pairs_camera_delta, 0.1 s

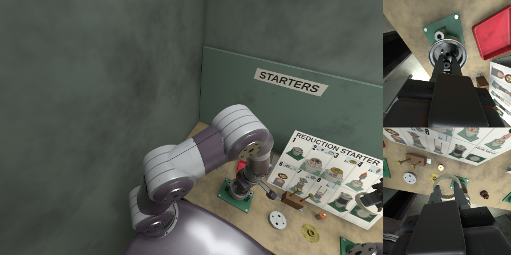R 593 246 512, 1 65 76, 100 5 -6, 33. L 222 272 685, -1 66 75, 87 -37 33, 19. Base. Camera 794, 0 -66 -75

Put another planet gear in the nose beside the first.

R: position x=-1 y=+0 z=+0 rotation rx=+0.0 ry=+0.0 rz=+0.0 grip=+40 | L: position x=+0 y=+4 z=+4 rotation rx=+0.0 ry=+0.1 rz=-0.1 grip=-19 | base forward=+0 left=+0 turn_left=+0.0
